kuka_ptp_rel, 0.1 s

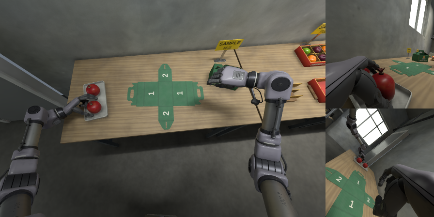R joints 26 26 103 86 -86 -61, 552 -209 221, 31 43 -85, 6 88 47, 13, tips 15 27 108, 23 66 110, 5 44 75, -11 40 67, -27 37 60. L joints 7 47 66 122 -63 -46, 480 421 41, 11 -76 -64, -92 17 -35, 87, tips 15 4 125, 25 -98 125, 5 -98 125, -11 -40 66, -27 -38 60. Torso joints 457. Base. Head 3 69. Camera 216 3 744, 36 2 -93, 5 -100 0

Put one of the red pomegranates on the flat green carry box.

R: GRIP(12.3)
L: GRIP(79.5)
L: SET_thumb({thumb_x 0.0, thumb_y -1.6, thumb_z 0.0})
L: SET_index({index_x 0.0, index_y 1.5, index_z 0.0})
L: SET_middle({middle_x 0.0, middle_y 1.5, middle_z 0.0})
